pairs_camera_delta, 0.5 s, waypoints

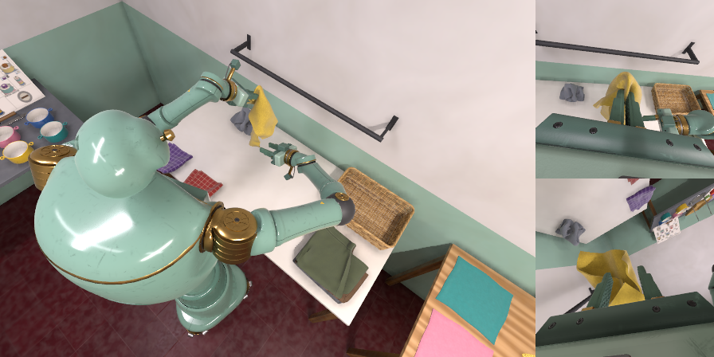R -3 -130 1115, -72 -36 59, -69 44 -57, 44. L -52 -306 965, 59 -14 80, 64 68 -35, 5. Base. Camera 1288, 6 -51 -86

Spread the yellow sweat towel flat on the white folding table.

R: position x=+7 y=-9 z=+4 rotation rx=-2.6 ry=-6.1 rz=-2.6 grip=-3 | L: position x=+0 y=+0 z=+0 rotation rx=-0.3 ry=+0.1 rz=+0.1 grip=-5 | base forward=+0 left=+0 turn_left=+0.0
